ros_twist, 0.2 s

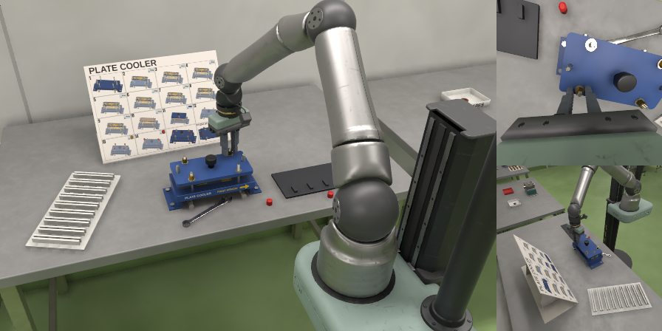R 129 -552 104, 0 0 -100, 95 31 0, 21. Camera 461 558 856, -27 -77 -57, -95 32 2

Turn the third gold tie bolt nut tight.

twist: {linear: {x: 0.003, y: 0.001, z: 0.000}, angular: {x: 0.00, y: 0.00, z: 0.01}}
gripper: {position: 0.000}
